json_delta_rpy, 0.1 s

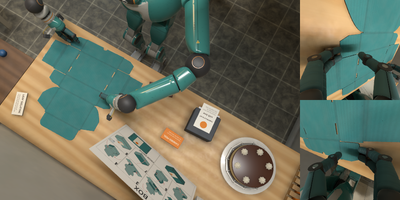R 411 -159 28, -4 50 -87, 9 -86 -50, 39, tips 0 -29 146, 12 27 146, -12 27 146. L 560 172 28, 6 -50 -86, 9 -86 50, 40, tips 0 29 146, 12 -28 146, -12 -27 147. Base. Camera 636 465 1105, -17 -13 -98, -57 82 -1

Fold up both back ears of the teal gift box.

{"right": {"position": {"x": -9.3, "y": 3.7, "z": -0.5}, "rotation": {"roll": -0.1, "pitch": -0.2, "yaw": -1.9}, "grip": 0.37}, "left": {"position": {"x": 1.3, "y": -1.9, "z": 0.1}, "rotation": {"roll": 0.0, "pitch": -0.1, "yaw": -1.8}, "grip": 0.37}}
